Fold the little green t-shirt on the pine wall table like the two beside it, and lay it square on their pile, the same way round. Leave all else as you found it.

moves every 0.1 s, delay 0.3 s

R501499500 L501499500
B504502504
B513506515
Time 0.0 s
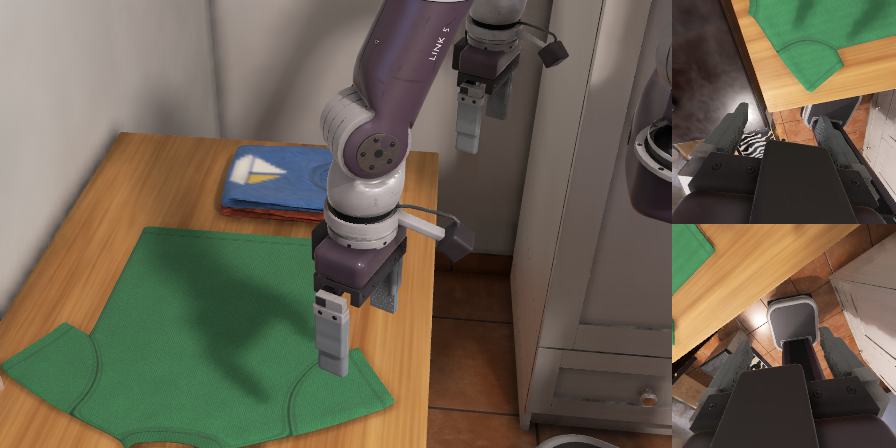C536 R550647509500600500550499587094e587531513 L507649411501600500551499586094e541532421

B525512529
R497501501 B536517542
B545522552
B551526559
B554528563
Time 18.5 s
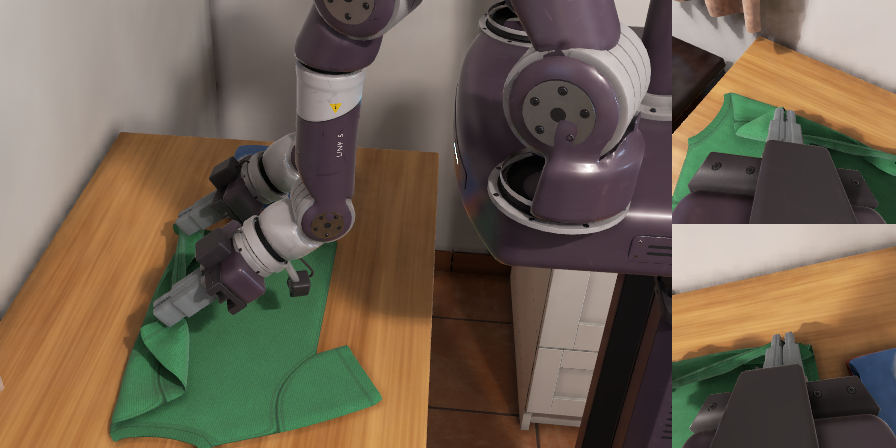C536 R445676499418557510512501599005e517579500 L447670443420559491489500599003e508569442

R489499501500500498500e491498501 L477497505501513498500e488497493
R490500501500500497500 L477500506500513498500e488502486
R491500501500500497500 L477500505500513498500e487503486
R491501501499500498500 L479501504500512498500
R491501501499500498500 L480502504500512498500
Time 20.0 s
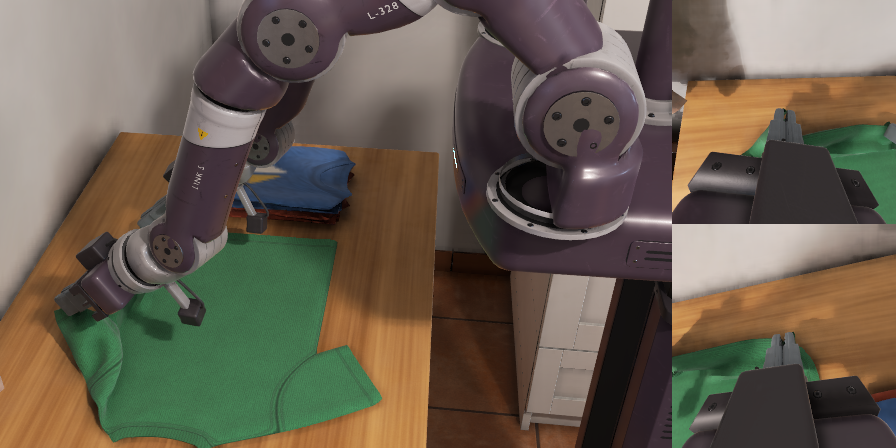C536 R432678500423564509513501599005e511581502 L420671448429564528537501593003e493572428

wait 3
R502499500 L504499500500499500500
R503499500 L507499499501497500500
R504499500 L510498498501495501500
R505498500 L512499498500493501500
R506498500 L514499498500492501500
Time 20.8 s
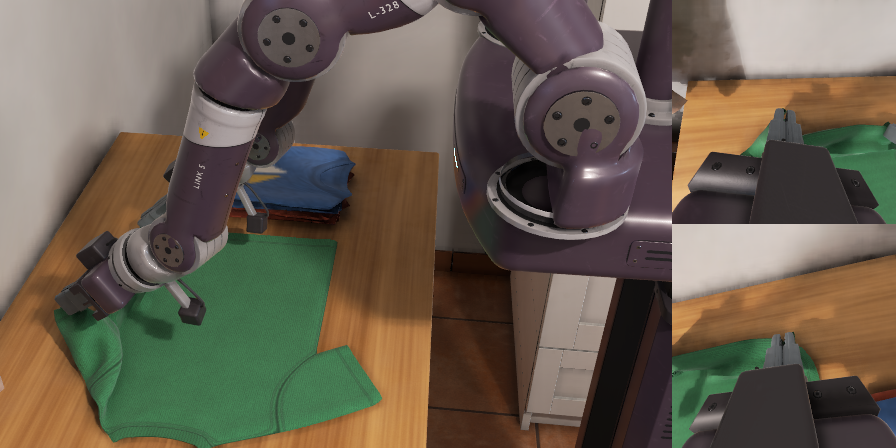C536 R433678500423564509513501599005e511581502 L421671448428564527536500593003e494572428

R506499500501500501500 L515499497500491501500
R507499499501500501495 L516500497500491501500
R507499499500500501500 L517501497500490501500
R507499499500500501500 L517501497500489502500
R507499500 L518502497500489501500
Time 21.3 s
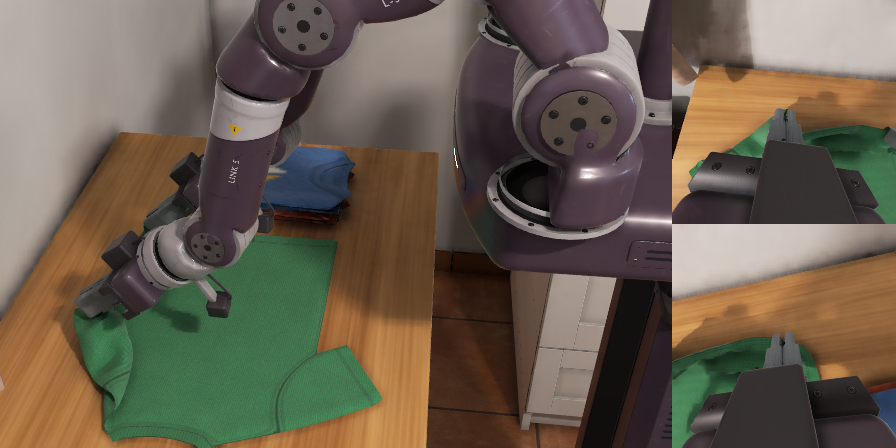C536 R435677500423563510513500599003e512580501 L428671446424563518522500597003e498570432

R507500500501500501500 L518502496500489501500
R507500500501500502500 L518503496500489501500
R507500500e499499498 L517505496499488501500
R507500500500500501500e497498498 L516506497499489501500e506507514
R507501499500500501500e498499498 L515507498500490501500e506508513
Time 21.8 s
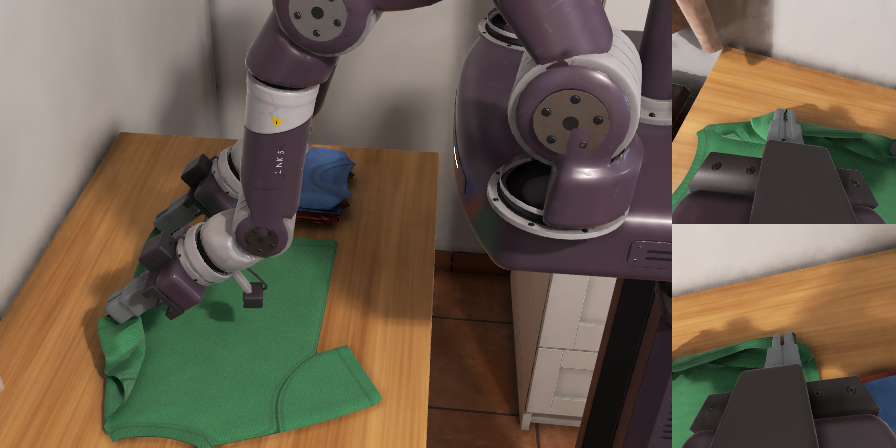C536 R439678500422562510512500599003e514580501 L437672445421561503503499600003e501570438

R507502499500500501500 L514507498500490500500e505507512
R505501499 L513507498500491500500
R505501500500500501500 L511506498500492500500
R504501500 L509504498500494501500
R503500500 L508504499500495500500
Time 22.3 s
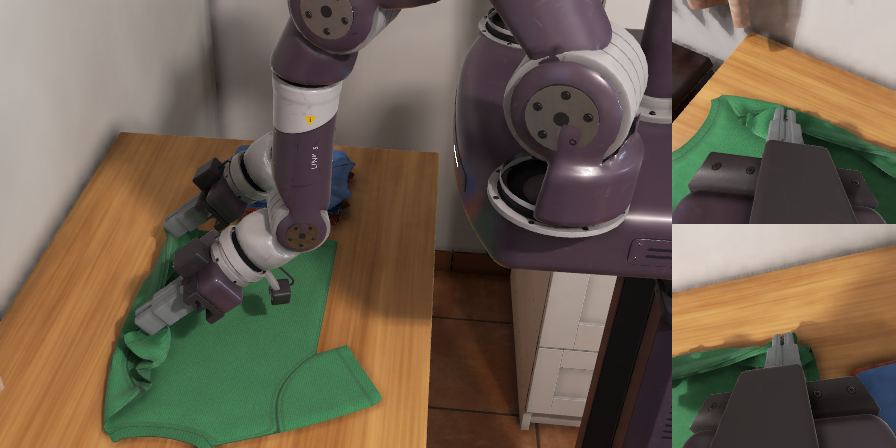C536 R442678499421560510512500599003e514580500 L445676443422561487484500599003e504574445

L505502500500497500500
R502499500
hold
hold
hold
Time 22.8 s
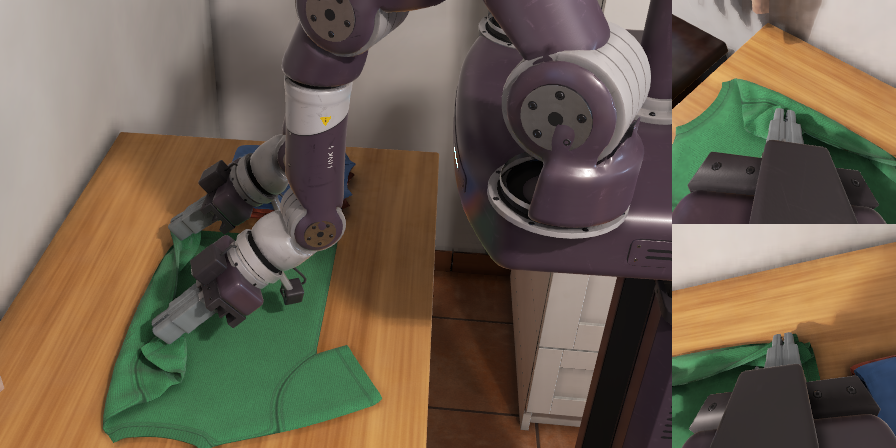C536 R443679499420559510512500599003e514581500 L448678443423560481475499597003e505576448

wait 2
R502500500 L503499499499499500500
R504501500500500499510 L506499499499499500510
R507500500500500498500 L508499500500499501509
R508499499500500498500 L509499500500500501500
R509499499500500497497 L512499499
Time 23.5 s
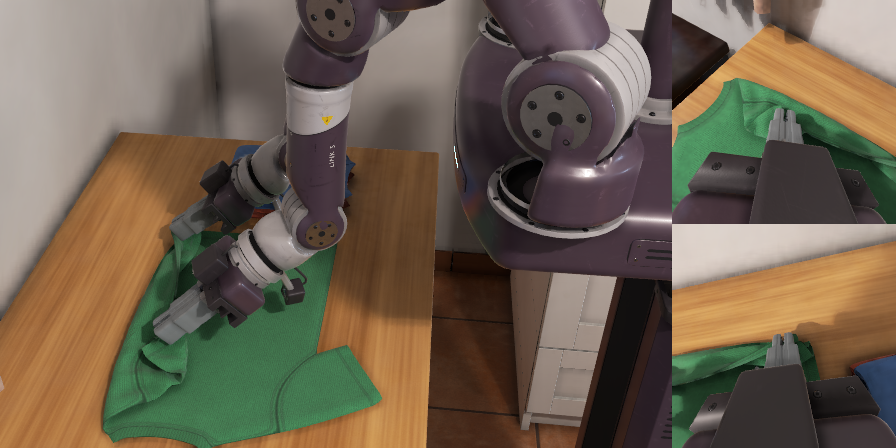C536 R444679499420560510512500599012e514581500 L449678442423560480475500597003e506576448

R510500499499500496500 L514499499
R512500499499500495500 L515499500
R512499498500500495500 L517500500
R513499498500500495500e498490497 L517500500
R513499498499500494500 L516499500
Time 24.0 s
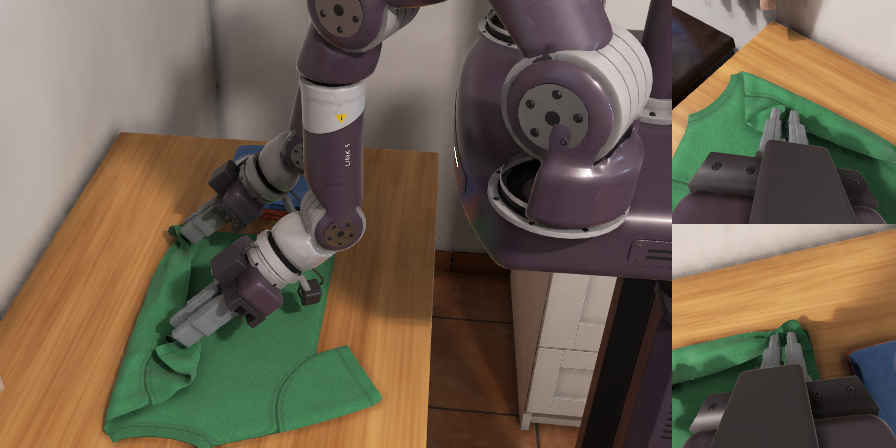C536 R449680499425565509513500599010e516578499 L455678442422560480475500597012e509575450

R512500499499500493500 L516500500
R510500499499500493503 L514500500
R506498499 L508498500
hold
R501500500
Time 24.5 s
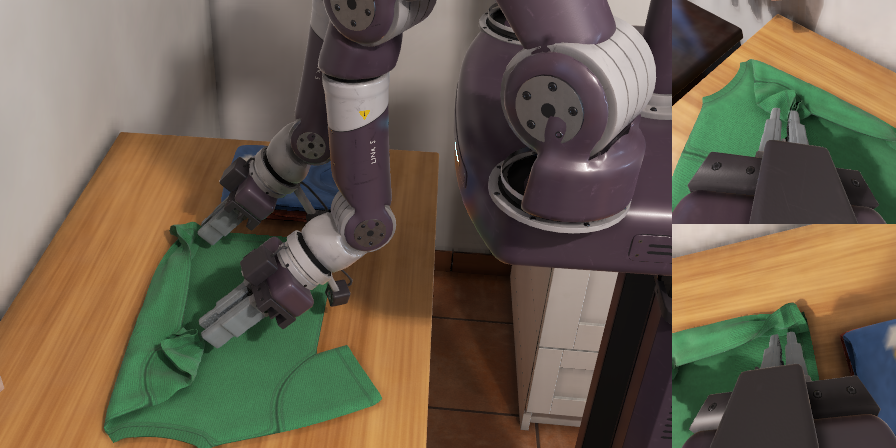C536 R455680498432573508512500599010e516573499 L464678442422560479475500597012e512575453

hold
hold
hold
hold
hold
R500498500500501499500 L501499500499502499500
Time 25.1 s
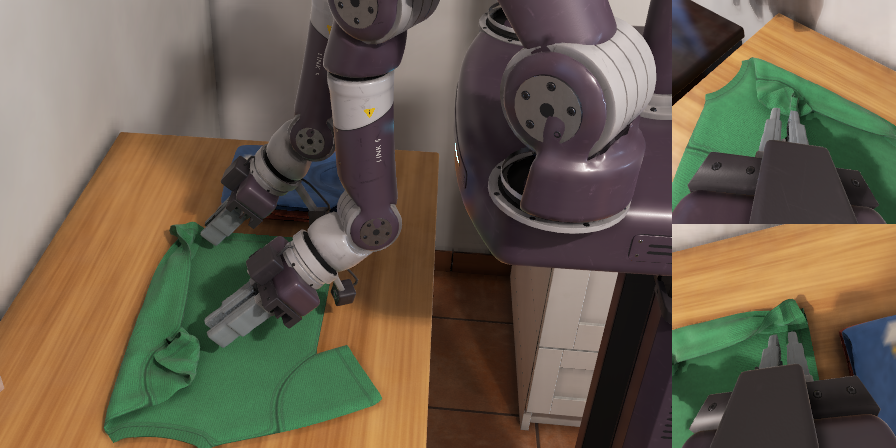C536 R455680498433574508512500599013e516572499 L464678442423560479475500597012e513575453

R500497499500502498500 L500498499499504497500
R500496498499502497500 L499496499499506496500
R500495498499502497500 L499495499498507496500
R500494499499503497500 L499495499498507496500
R500494499500504497500 L498495499498508496500
R500494499500504497500 L498495498498509495500
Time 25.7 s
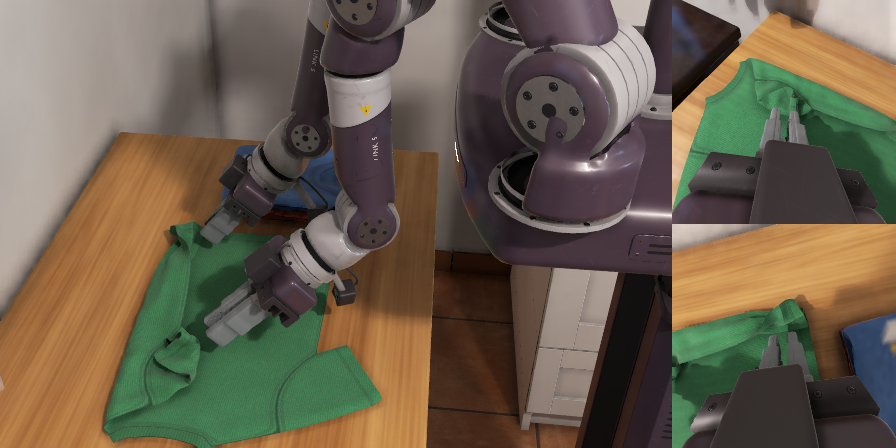C536 R455679497436576509515501599013e515570498 L464677442424563484481503598012e511572450

R500494499499504496500 L498495498497510494500
R499494498498504495500 L498494499497510494500
R499494498499504495500 L497494499497511494500
R499493499499504495500 L497495499497512493500
R499493498499505495500 L497496499497512492500
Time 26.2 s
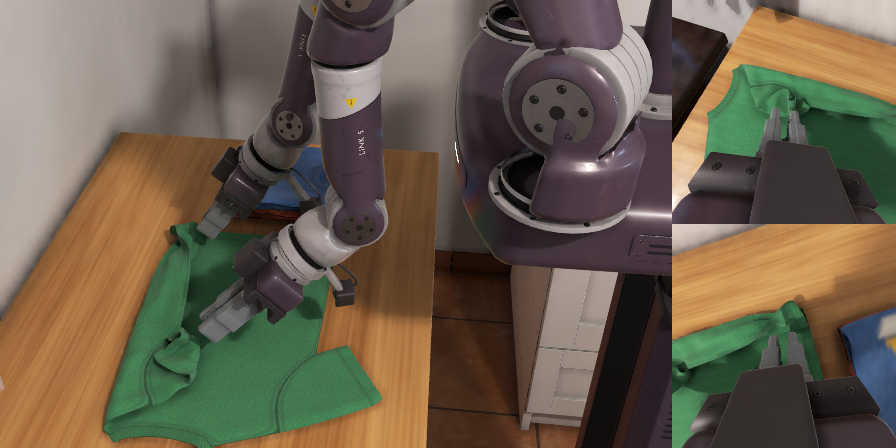C536 R454676497442580512522501598013e513565497 L462675441428569493498509600012e509565443

R499494498499505495500 L496496500496512492500
R499495498498505495500 L496496500496513492500
R498495499498506495500 L496497500496514493500
R498496499499506494494 L496499500495514493495
R498497499499506494500 L495499500494514493500
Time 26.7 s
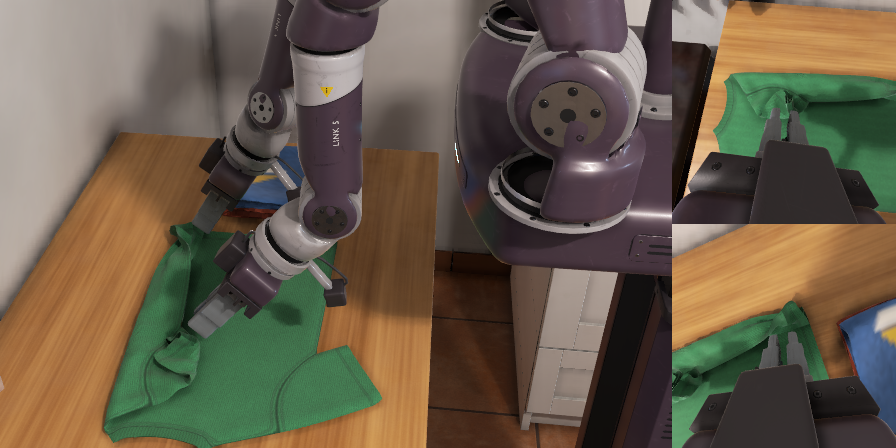C536 R453673496451586515530501595013e508560495 L460673441438578503522514597012e506559436

R498498499498506495500 L494500500493514494500
R498499499497507495500 L494500501492514494500
R498500499496508495500 L493499501492514494500
R497500499496509496500 L492499501493515494500
R497499499496509496500 L492499501492515494500
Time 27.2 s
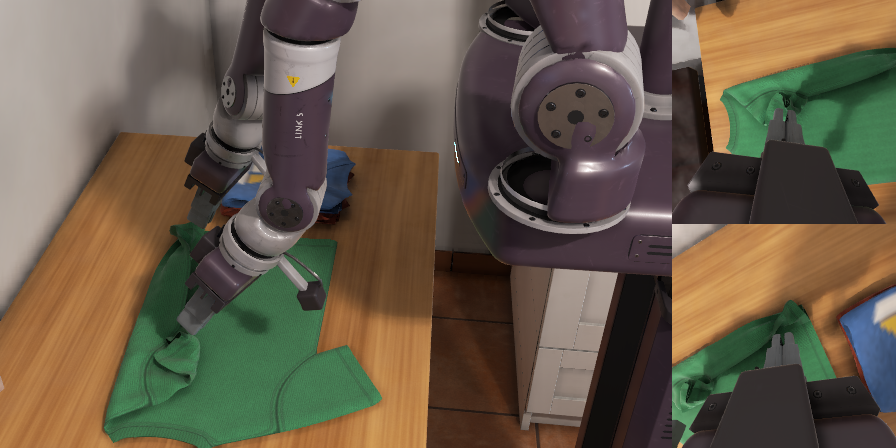C536 R452672496462591517541500591004e500556494 L457673441450586509549520585005e503556432

R497499499496508496500 L493500500492514494500
R496500500496508496500 L492500500493514494500
R496500500496509496500e494501502 L492499500493514494500e489500501
R496500500496509496500 L491499500492514495500
R496499500497509496500 L492499500492514495500
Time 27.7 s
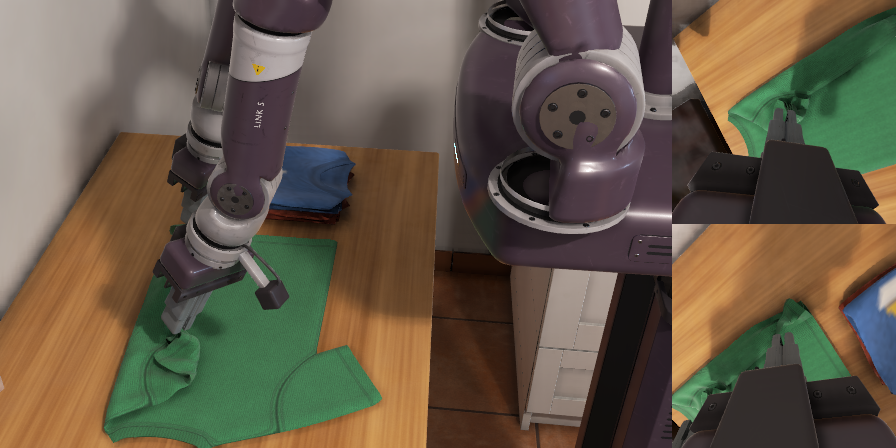C536 R450672495473595515555503583004e494555494 L453673441462592508572523565005e499555431

R496500500497508496500 L493499500492513495500
R498500500497507497500 L495499499494511496500
R498500500497505498500 L496499499496508496500
R498499500498504498500 L496499500498507497500
R498500500498504498500 L497500501499507497500
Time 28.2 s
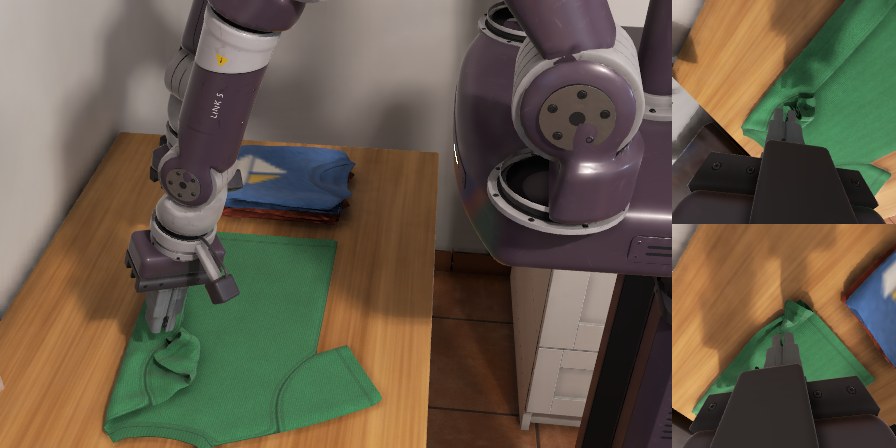C536 R448673495483598512568503573004e491557496 L448673441474596503588523541005e496556432

R499500500498504498500 L498501503499508497500
R499500500499504498500 L498500502499508497500
R499499500498504498500 L498500500498507497500
R498500500498505498500 L497501500498508496500
R497500500497506497500 L496502501498510495500
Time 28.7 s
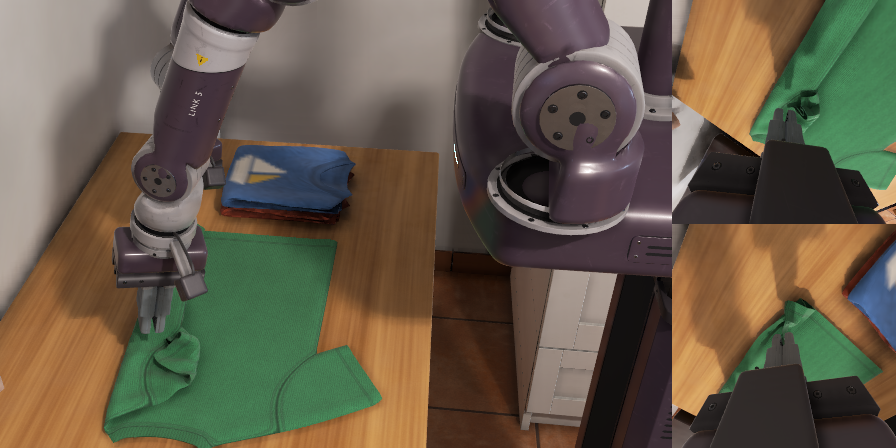C536 R447673495488599509574503568004e490558497 L446673441481598504595518527005e492557432

R497501501497507497500 L496502500498511495500
R497501501497506497500 L496502500498511495500
R498500500498506497500 L497502500498510495500
R498500499498505498500 L497501500498510496500
R498501499497505498500 L497501500498509496500
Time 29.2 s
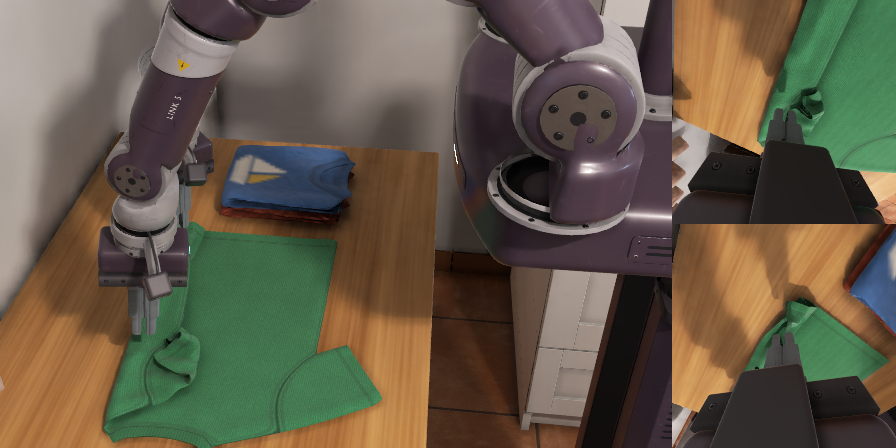C536 R445674495494600505581502559004e489561499 L444674441490599503599510509005e489561432

R498500500498504498500 L497501500498508497500
R498500501498504498500 L498502501499506497500
R499500501498504498500 L498501501499506497500
R500500500 L499500500
hold
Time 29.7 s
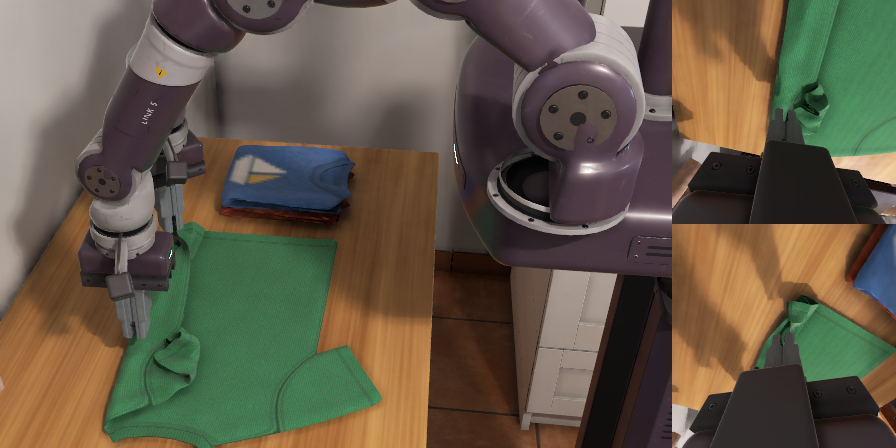C536 R444674494499600502585500552004e487564501 L442676441498600501600502492005e486564433

hold
hold
hold
hold
L502500501
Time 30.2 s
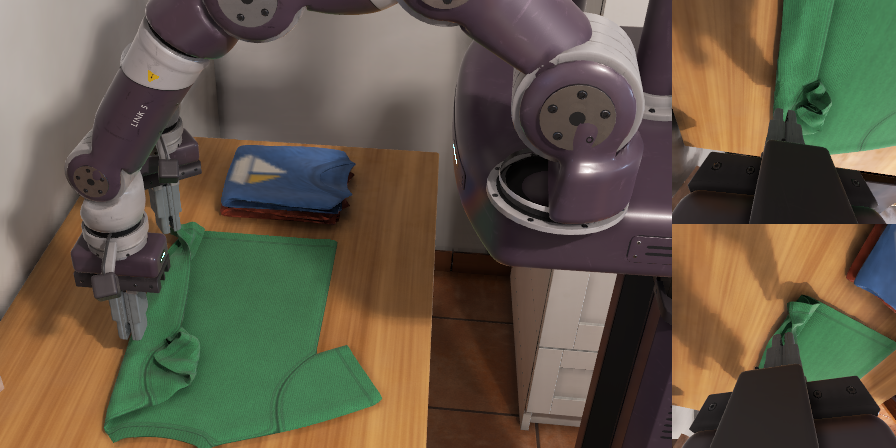C536 R443675494500600500587500550004e487564501 L441676441500600500599500488005e485565433

hold
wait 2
R501500498500498500500 L501501500500501500500
R501501496501496499500 L501503500500501499500
R502502494501494498500 L501505501
R502504494501492498500 L501506501500500499500
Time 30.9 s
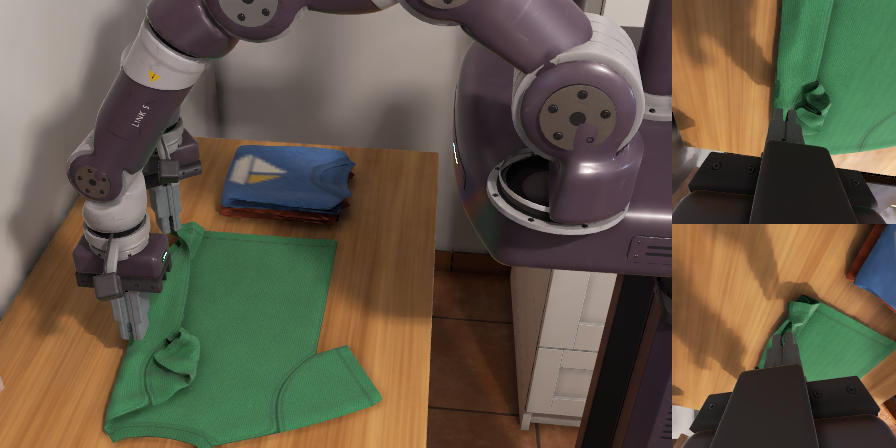C536 R443675494500600500586500550004e487564501 L441677441500600500599500487005e485566433

R503506494502491498500 L501507502499500498500
R502508495502490499500 L500507502
R502509497501491499500 L501508501500500498500
R502509499501492498500 L501508501500500498500
R501510499501494499500 L501507501
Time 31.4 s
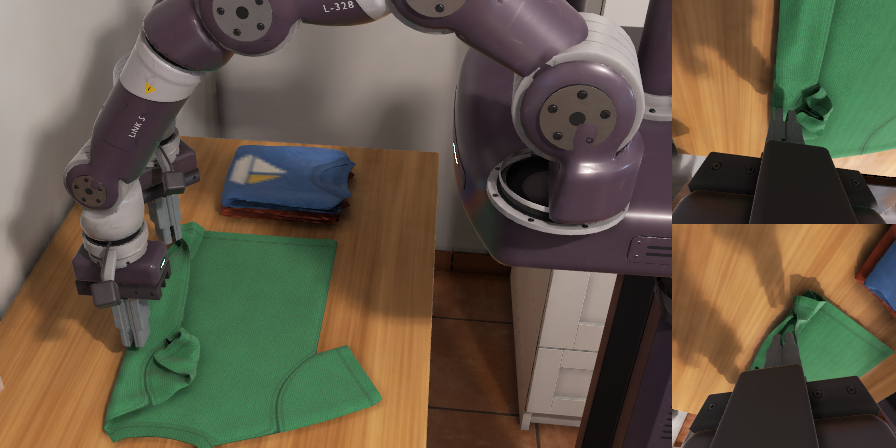C536 R444678491504600504578495563004e487569498 L441680442503600499599497487005e484570434

R501511500500495500500 L501506502500500499500
R502511501 L501505501500500499500
R501508501500498501500 L501504501
R501504500 L501501501500500500500
hold
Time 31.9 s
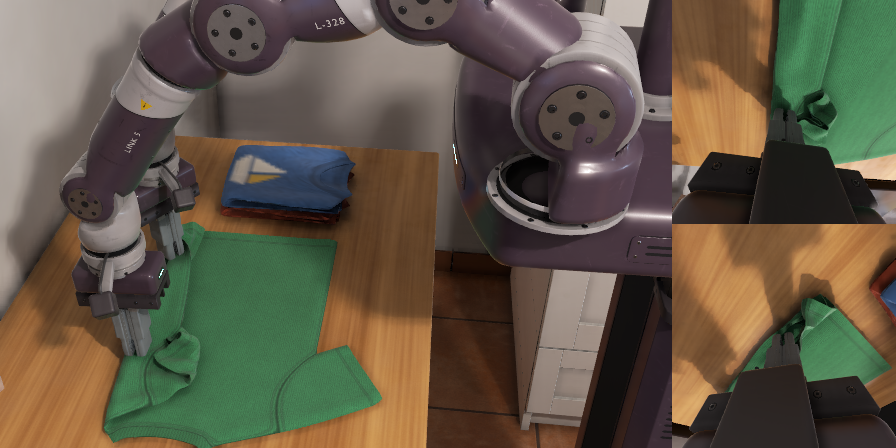C536 R444684490505600505571493570004e486575497 L441685443507600499599493487005e482575435

R501499500500500500500 L501499500
L501499500500500500497
hold
hold
R501500501 L501500500500500500507
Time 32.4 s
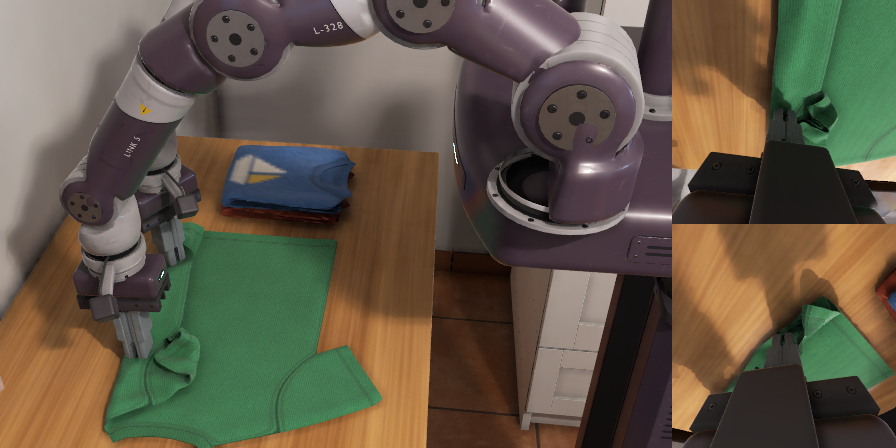C536 R444685490505600505570493571004e486576497 L441685443507600499599493487005e482575435

R502501501 L501501500
R502501500
R501501500 L501500500
L501501500
R501500501
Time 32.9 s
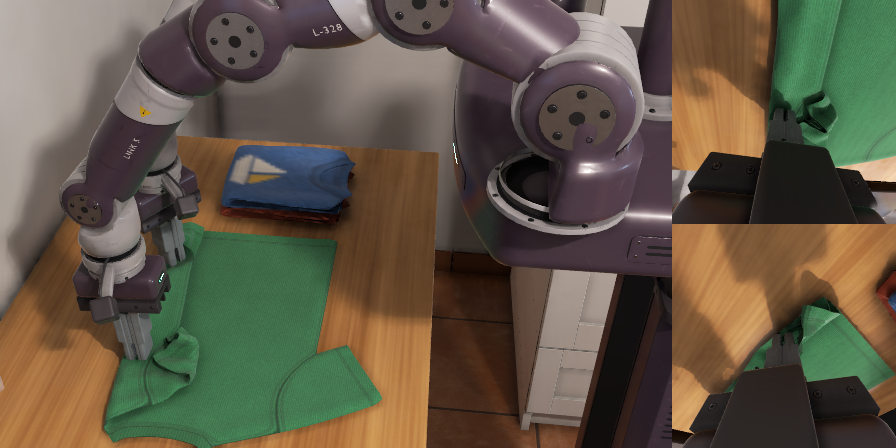C536 R444686490505600505570493571004e486576497 L441686443507600499599493487004e482576435

R501501500 L501501500
hold
R501500500
hold
hold
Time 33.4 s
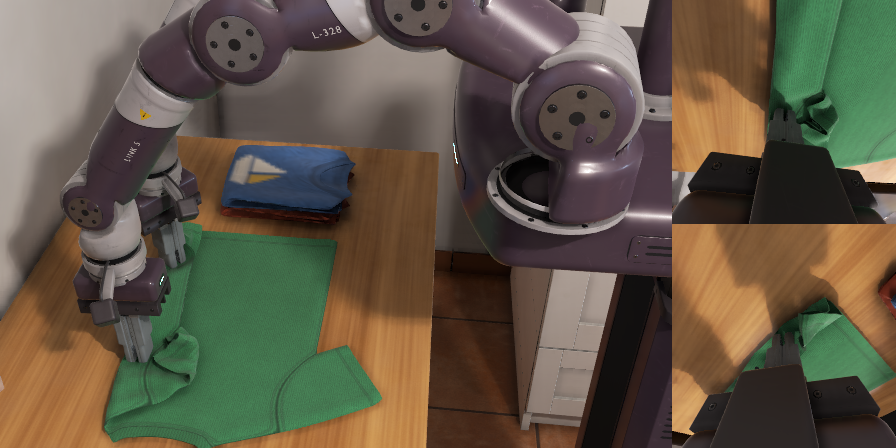C536 R444686490505600505570493571004e486577497 L441687443507600499599493487004e482576435

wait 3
R501500501 L501500501
hold
L501500500
R501500500 L501501500
hold
R502500501 L502500500
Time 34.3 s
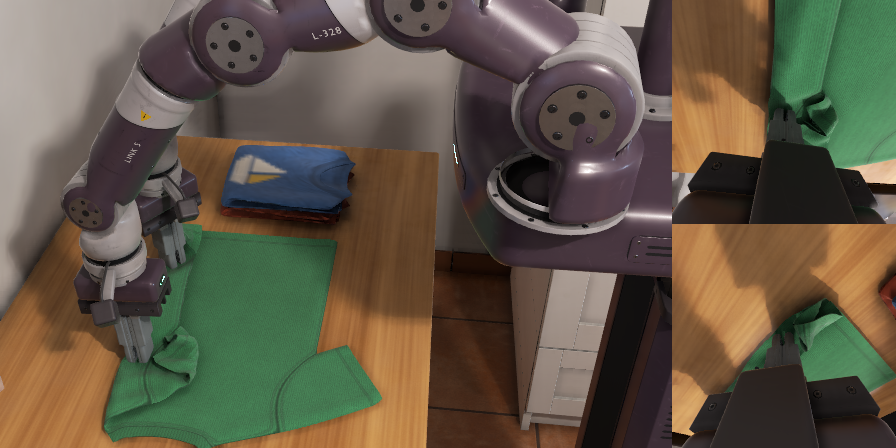C536 R444687490505600505570493571004e486577497 L441687443507600499599493487004e482577435

R503500503 L504499500
R504500504500500500508 L505499499500500500508
R505499504 L506500499
R505499504500500500509 L506500500500500500516
R504499504 L506499500
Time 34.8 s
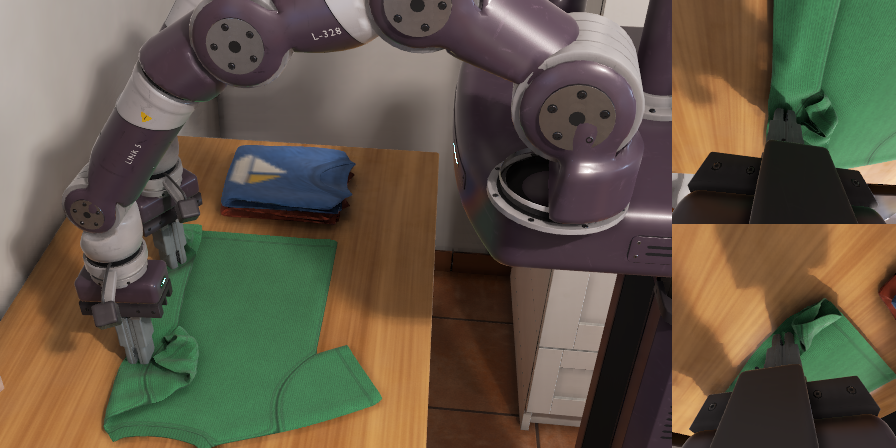C536 R444687491505600505570493571005e486577497 L442687443507600499599493487004e482576435

R504500504500500500508 L506499500499500500509
R504500504 L506500499
R504499504500500500508 L506500499500500500508
R505499504 L506499499
R505499503500500500508 L506499499500500500508
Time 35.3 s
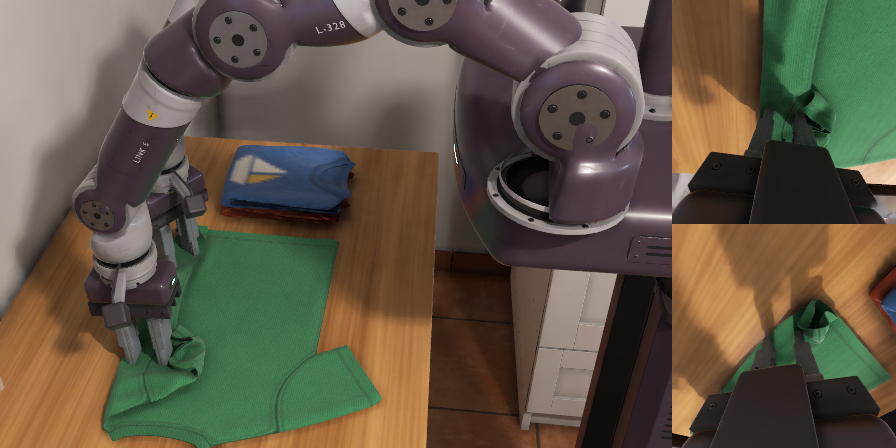C536 R446687493505600505570493571028e486575498 L445687442507600499599493487029e483575435

R504499503 L506500500
R504499504500500500509 L505500500500500500508
R504499504 L506499499
R504498504500500500508 L506499499500500499508
R504498504 L506500499
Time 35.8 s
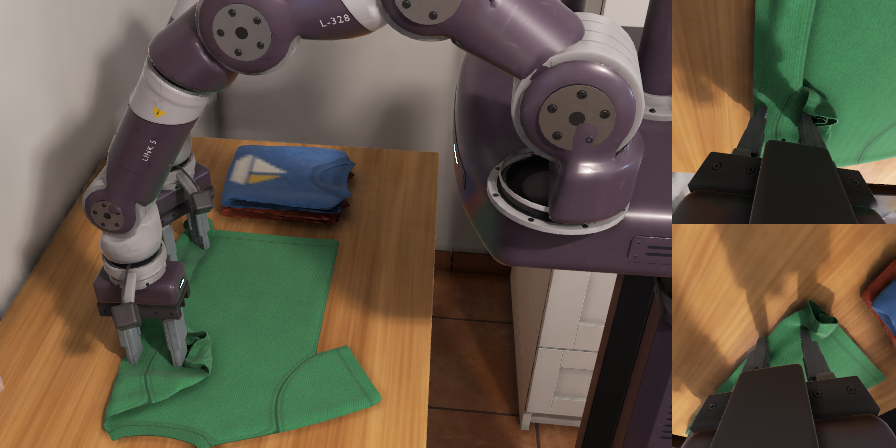C536 R448687495505600505570493571053e486573499 L447687442507600499599493487053e484573435

R504499504501500500508 L505500499500500500508
R505499503 L506499499
R504499503500500500508 L506500500499500500509
R504499504 L506500500
R504499504500500500509 L506499500500500499508
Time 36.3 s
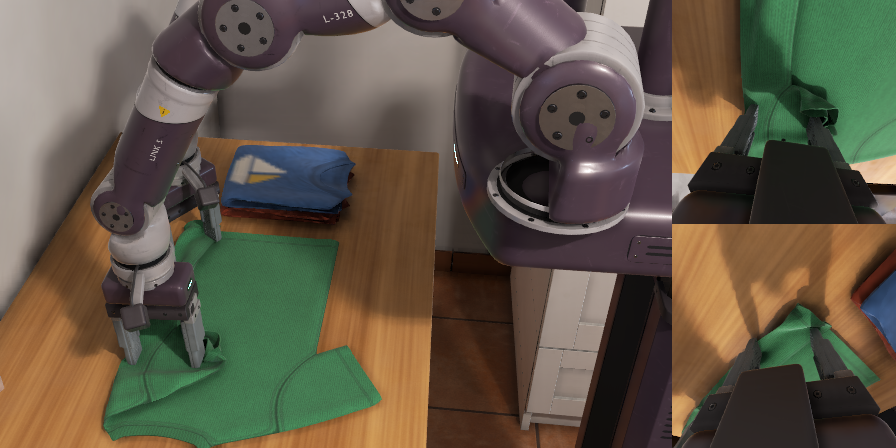C536 R450686497505600505570493571069e486572500 L450687442506600499599494487069e485572434

R504499503 L506499499
R503499502500500500508 L505500499500500500508
hold
R501498501
hold
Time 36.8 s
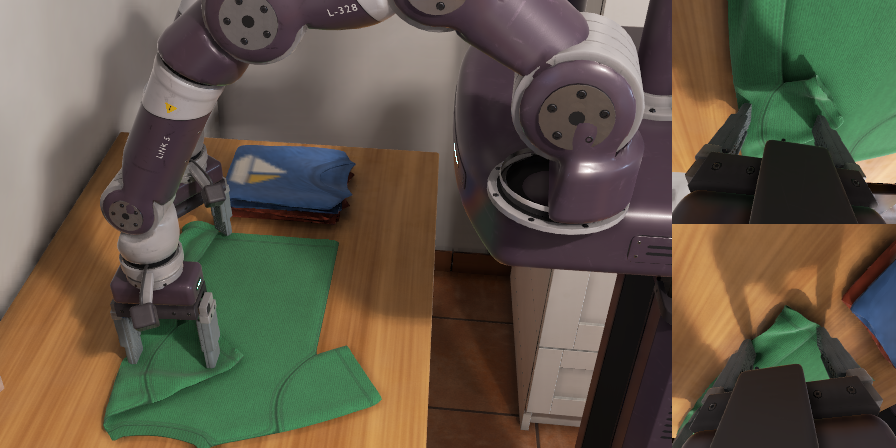C536 R452686498505600505570493571094e486571501 L452687441507600499599493486094e485571435

R501498500
hold
hold
hold
R501497500500501500500 L502495500
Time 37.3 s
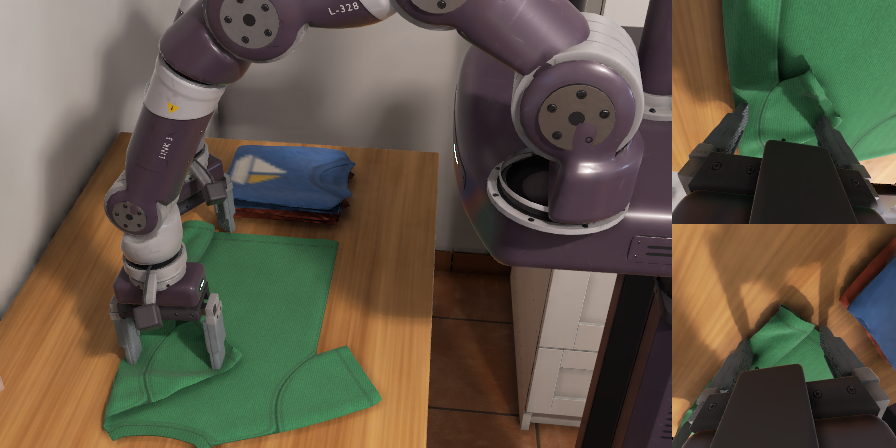C536 R452686498505600505570493571094e486570501 L453687441506600499599494486094e485571435

R501494499500502501500 L502489500500499500500
R501492499500503501500 L503486500
R500491499499504500500 L504485500500499500500
R500490499499504500500 L505487500500498501500
R500490499500504501494 L507491499500497501500
R500490499500505501500 L510493499500496501500
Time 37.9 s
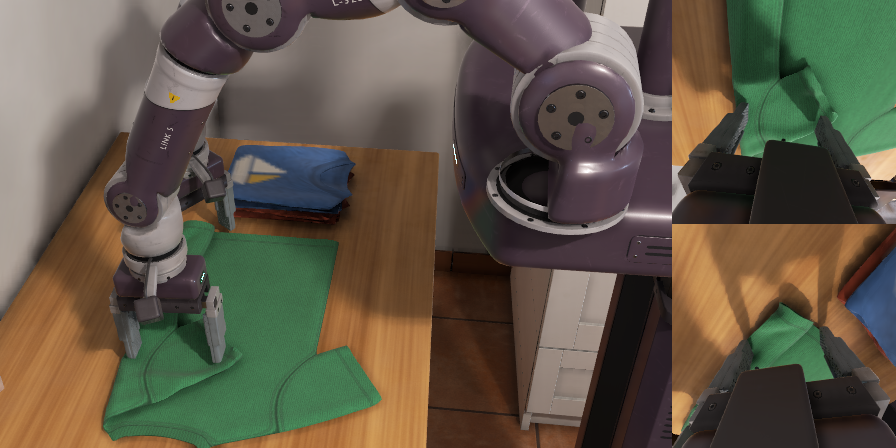C536 R452684498504600505572493569094e487568501 L454683441506600499599494487094e487566434

R500492499499506500483 L514493498500495500492
R499494500499508500500 L517493498500494501500
R499495501500511501482 L520494497500494501492
R499496501500513502500 L523494497500494501500
R498497502499514502481 L526494496500494501493
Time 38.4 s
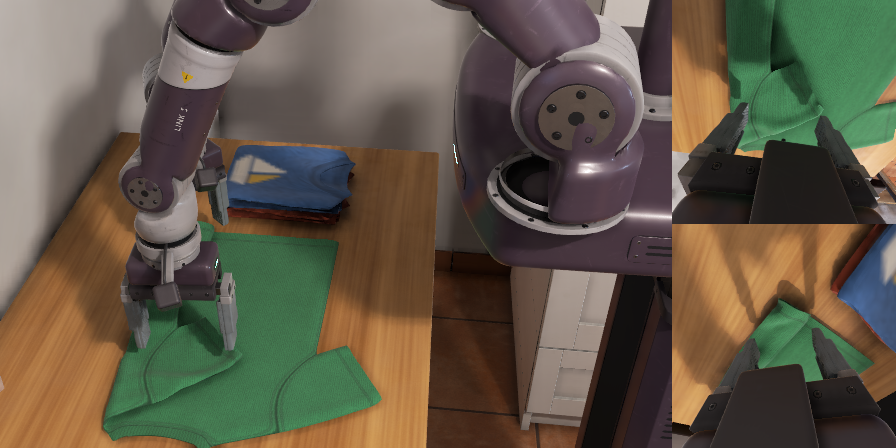C536 R451679497504600503579495561071e487565501 L458679440504600500600496495086e490560434

R498497503499515501500 L528495496500493501500
R497497504499516501481 L528497496500493501492
R497498504499515501500 L527498497500493501500
R497498504500515502500 L525498497500494501492
R497498504500516502500 L525499497500493500500
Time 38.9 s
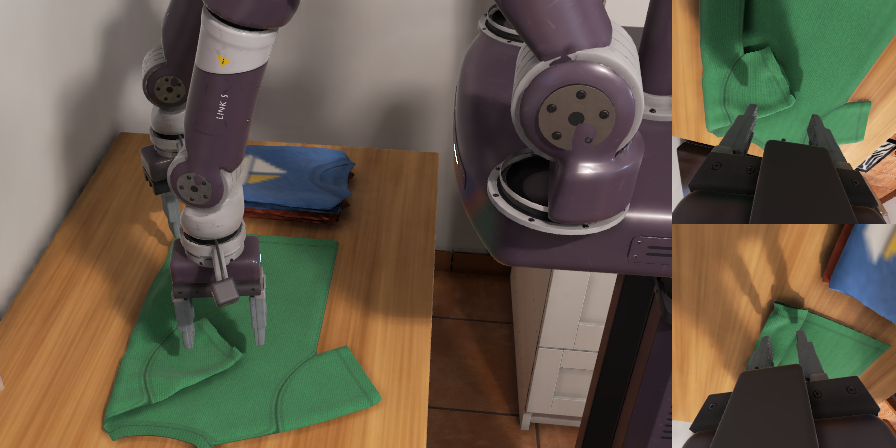C536 R450678498502600501592497539020e487563503 L471676438501600500600499507063e496554433

R498498504499516501500 L524501497500493499492
R498499504499514501500 L523502498500493500500
R499501505500512501500 L522503498500493500493
R500503506500511500500e499502503 L521504498500493500500e508503500
R500505505500510500500 L522505498500494499495e509505500
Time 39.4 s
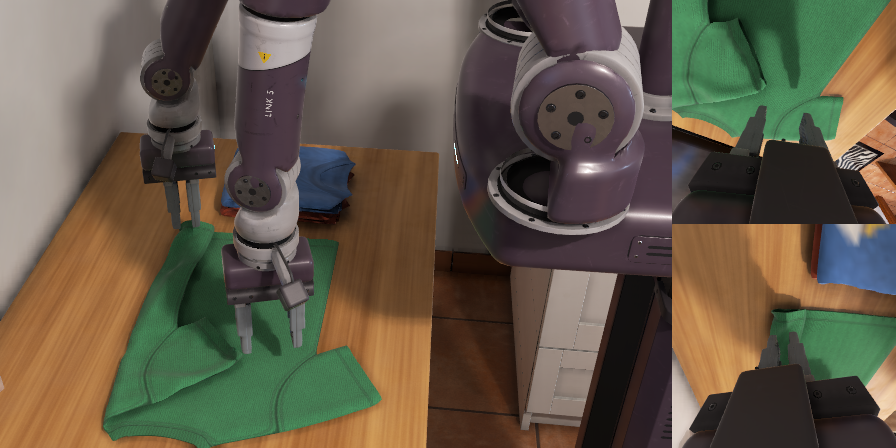C536 R448677501500600500599500511015e487563505 L484676436501600500598499520047e501551433

R500506504500510500500e499504501 L520506498500494500500e509505500
R500506503500509500500 L519506498500494500500e505506501
R501508502500506500500 L517506498500495500500e499505501
R501509501e499506500 L516506499500495500500e494506503
R501509501e499508500 L514506499500495500500
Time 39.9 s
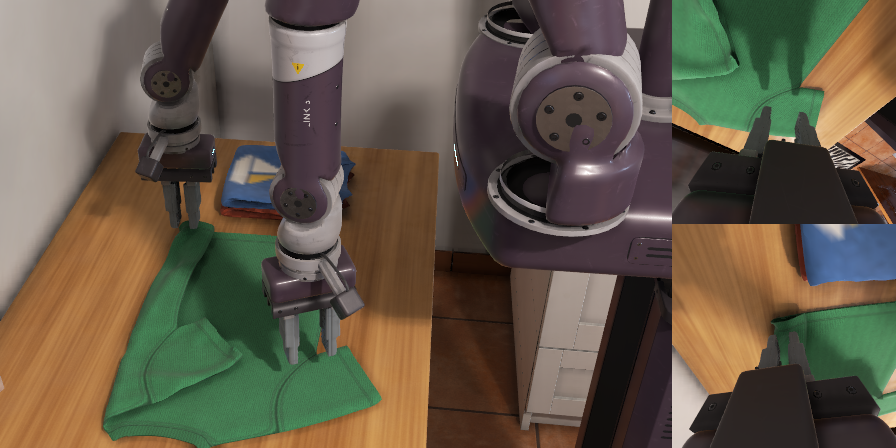C536 R447680503500600500600500491015e486566506 L495679435500600500595500532035e504553433

R501510500500500501500 L513506499500496500500
R501508500500500501497 L512505499500497500500
R501506500 L510503499500498500500
hold
R501501500 L502500500
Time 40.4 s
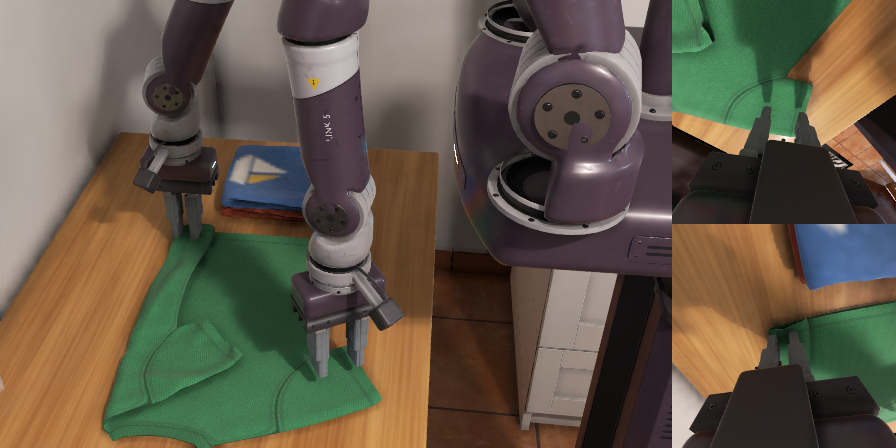C536 R447685503500600500599500487015e485570506 L502683434500600500592500540035e504556435

hold
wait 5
L500500500
hold
hold
hold
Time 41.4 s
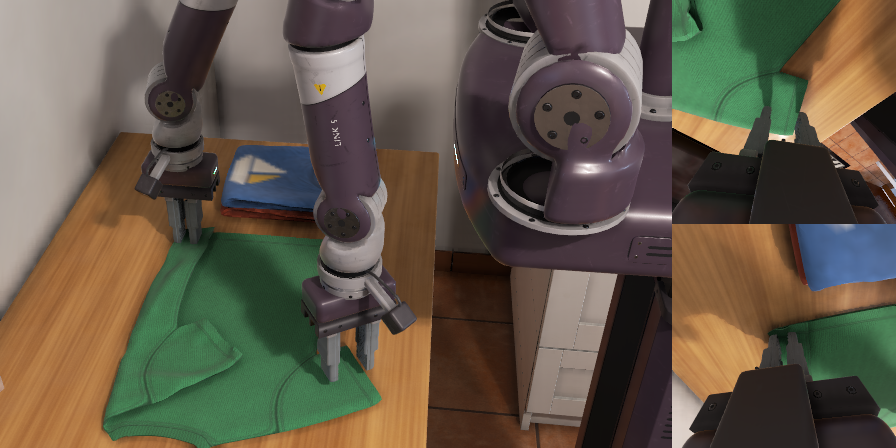C536 R447687503500600500599500488012e485571506 L504684434500600500591500541035e504557435

R502493500
R503487500 L501499500
R504486500500500499500
R507487499
R514489498
R520491497500500500506
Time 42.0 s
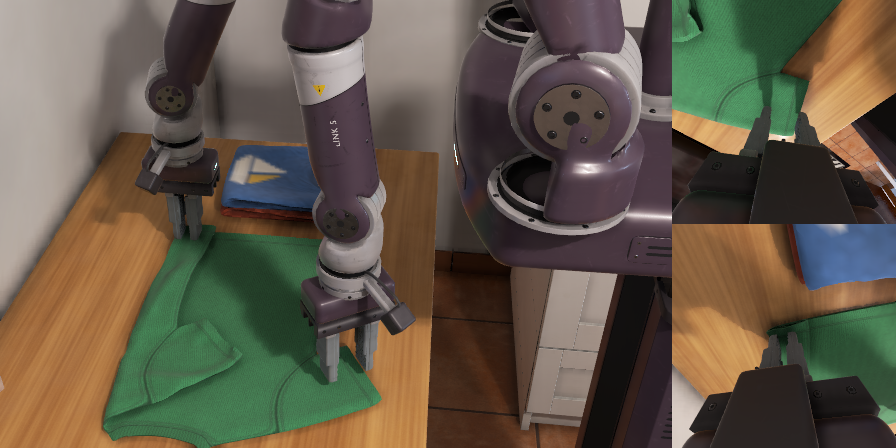C536 R448683503500600500599500488012e486567506 L504684434501600500591500541035e504557435

R527492496
R533492496500500500505
R538494496
R539496496500501499505
R537497496
